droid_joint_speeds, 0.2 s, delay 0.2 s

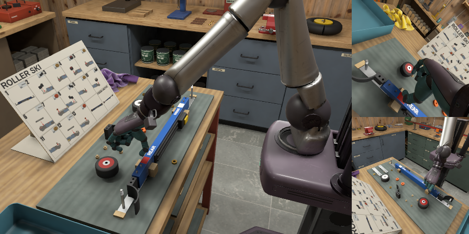R joints -10 24 15 111 -52 15 56, 525 195 106, -1 0 -100, 97 23 0, 33, tips 16 10 118, 16 73 108, 6 44 74, -10 40 66, -21 40 59. Torso joints 680. Base. Camera 176 784 676, 27 -79 -55, -94 -33 1

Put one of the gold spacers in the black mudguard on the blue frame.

[1.21, 0.57, 0.97, -0.34, 0.54, 0.29, -1.78, 0.82, 0.003, 0.027, 0.003, -0.001, 0.005, 0.001, 0.000, 0.000, 0.000, 0.000, 0.000, 0.000, 0.000, 0.000, 0.000, 0.001, 0.000, 0.000, 0.00]
